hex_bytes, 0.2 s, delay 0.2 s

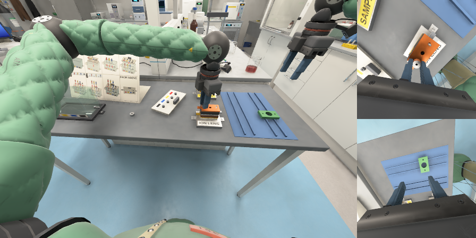R 429 190 458, 0 100 0, -7 0 -100, 60. L 109 306 411, 0 100 0, 28 0 -96, 20. Base. Camera 391, 0 69 72, 100 0 0

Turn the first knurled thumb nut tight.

80080080080080080074F8017FC8017FE802529B8B800800800
